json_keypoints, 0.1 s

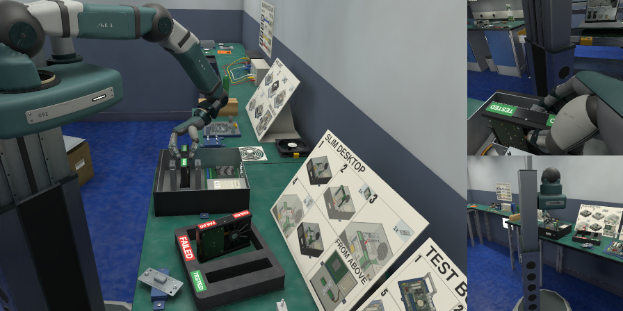R 153 385 121, 44 -54 -72, -78 -63 0, 19, tips 15 28 124, 24 62 126, 7 63 125. Base. Camera 832 -374 661, -48 74 -47, 83 55 2
{"arm": {"points": [100.6, 450.1, 207.2, 168.3, 397.7, 120.8, 137.9, 373.0, 120.8], "thumb": [15.1, 28.3, 124.0], "index": [23.9, 62.1, 125.5], "middle": [6.6, 62.7, 125.0]}, "base": [0.0, 0.0, 0.000]}

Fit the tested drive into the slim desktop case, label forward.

{"arm": {"points": [100.1, 449.8, 202.0, 161.7, 392.6, 115.6, 142.9, 377.4, 115.6], "thumb": [18.5, 55.3, 114.0], "index": [21.6, 47.7, 120.4], "middle": [5.8, 51.6, 120.7]}}
